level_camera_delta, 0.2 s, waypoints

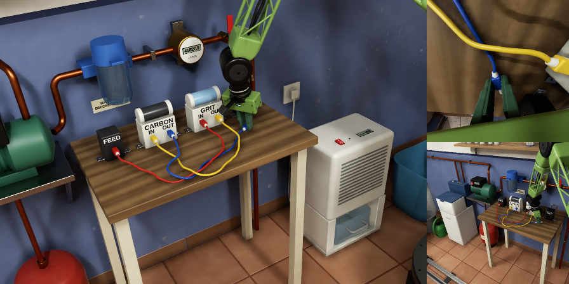R 56 684 1212, 11 98 18, -86 0 51, 15. Base. Camera 1407, -4 51 86, 100 8 0

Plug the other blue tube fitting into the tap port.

R500493500500496500485 B500500500
